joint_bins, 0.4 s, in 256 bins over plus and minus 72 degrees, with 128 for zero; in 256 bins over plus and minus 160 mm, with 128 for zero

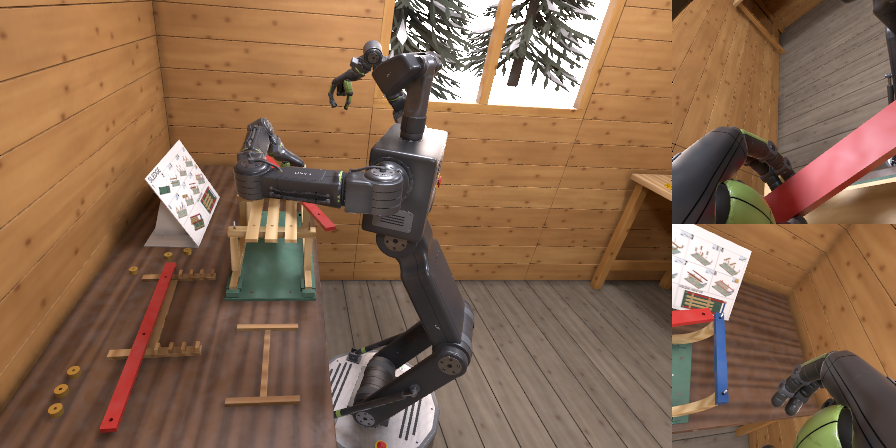R joints 83 77 -27 114 84 -115 38, 360 -404 479, 0 0 -100, 98 -18 0, 34, tips 15 22 125, 24 71 126, 6 72 126, -10 40 66, -22 39 60. L joints 87 12 -81 81 118 -79 -68, 405 -75 264, 4 -4 -100, 70 72 0, 28, tips 16 -26 125, 24 -68 125, 6 -69 125, -10 -42 56, -22 -42 51. Torso joints 460. Base. Camera -121 1096 831, 26 -84 -48, -94 -33 7

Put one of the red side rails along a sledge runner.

128 128 128 128 128 127 128 92 128 128 128 128 128 128 128 128 128 128 128 128 128 128 128 133 104 122 107 137 117 104 33 128 128 128 128 128 128 128 128 128 128 128 128 128 128 128 128 128 128 128
